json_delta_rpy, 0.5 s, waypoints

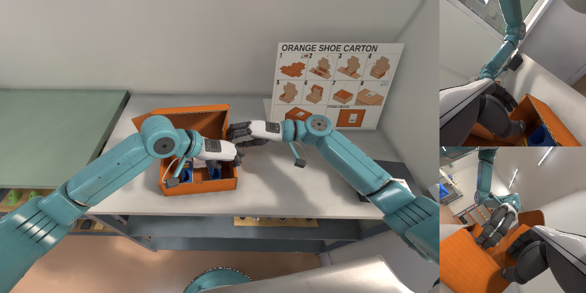R 488 -119 907, 29 67 -69, 7 70 71, 30, tips 15 24 125, 21 71 126, 4 67 125. L 424 -80 888, 20 -22 -96, 7 98 -21, 31, tips 15 -24 124, 21 -69 126, 4 -70 125. Base. Head -10 52. Camera 150 -13 1331, 61 -11 -79, -17 -99 0

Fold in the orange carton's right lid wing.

{"right": {"position": {"x": 29.0, "y": 39.5, "z": 4.3}, "rotation": {"roll": -9.5, "pitch": -6.6, "yaw": -5.4}, "grip": 0.33, "thumb": {"thumb_x": 0.1, "thumb_y": -0.3, "thumb_z": 0.0}, "index": {"index_x": 0.1, "index_y": -0.7, "index_z": 0.1}, "middle": {"middle_x": 0.2, "middle_y": 4.0, "middle_z": 1.0}}, "left": {"position": {"x": 0.6, "y": 3.9, "z": -13.0}, "rotation": {"roll": 1.8, "pitch": 0.2, "yaw": 0.1}, "grip": 0.30, "thumb": {"thumb_x": 0.1, "thumb_y": 0.1, "thumb_z": 0.0}, "index": {"index_x": 0.9, "index_y": 4.0, "index_z": -0.3}, "middle": {"middle_x": 0.2, "middle_y": -0.3, "middle_z": 0.0}}, "base": {"forward": 0.0, "left": 0.2, "turn_left": 0.0}, "head": {"pan": 0.1, "tilt": 0.0}}
